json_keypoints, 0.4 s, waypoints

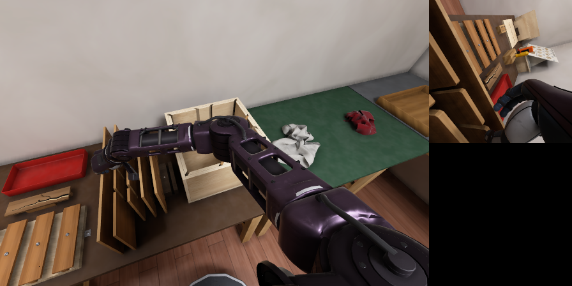R 569 138 231, 48 -5 -88, 10 99 0, 28, tips 12 19 105, 20 60 106, 5 59 105, -8 33 55, -18 33 50. Base. Head -24 49. Camera 122 -32 745, 60 -27 -76, -41 -91 0
{"arm": {"points": [511.5, 144.0, 336.2, 566.2, 113.9, 231.0, 571.1, 161.4, 230.7], "thumb": [12.4, 19.1, 104.6], "index": [19.8, 59.7, 105.6], "middle": [4.8, 59.3, 105.4], "ring": [-8.1, 33.4, 55.4], "little": [-17.7, 33.0, 49.9]}, "base": [0.0, 0.0, 0.000], "head": [-0.419, 0.856]}

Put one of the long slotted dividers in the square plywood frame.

{"arm": {"points": [512.0, 153.8, 326.0, 567.5, 125.7, 220.6, 571.3, 173.3, 220.7], "thumb": [12.4, 19.2, 104.6], "index": [19.8, 59.8, 105.6], "ring": [-8.2, 33.4, 55.6], "little": [-17.5, 33.0, 49.8]}, "base": [-0.2, -0.1, 0.000], "head": [-0.417, 0.855]}
